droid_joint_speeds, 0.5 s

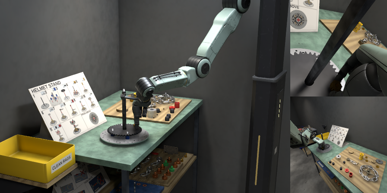R joints -69 36 53 -35 -108 123, 400 476 67, 9 1 -100, 53 -85 4, 13, tips 20 34 148, 21 78 150, 8 54 76, -13 51 68. Torso joints 777. Camera -607 2163 763, 48 -84 -27, -87 -49 0

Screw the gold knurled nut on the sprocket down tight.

[0.01, -0.54, 0.89, -0.11, 0.60, -1.30, 0.89, 0.000, 0.000, 0.000, 0.000, 0.000, 0.000, 0.000, 0.000, 0.000, 0.000, 0.000, 0.000, 0.000]
